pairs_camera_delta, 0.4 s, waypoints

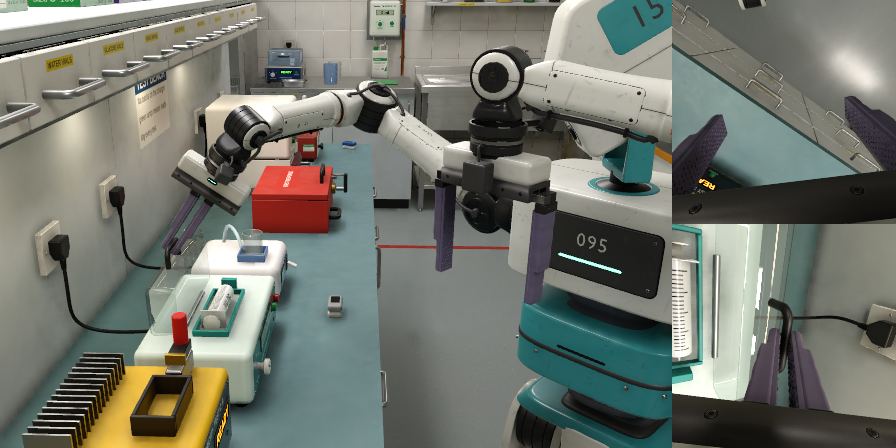R -296 37 1268, -56 78 29, -83 -54 -15, 10. L 195 68 907, 0 94 33, 68 24 -69, 128. Camera 698, 0 -94 -33

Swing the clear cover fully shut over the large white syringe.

R: position x=+8 y=-1 z=-1 rotation rx=+0.4 ry=-0.1 rz=-0.2 grip=-9 | L: position x=+0 y=+0 z=+0
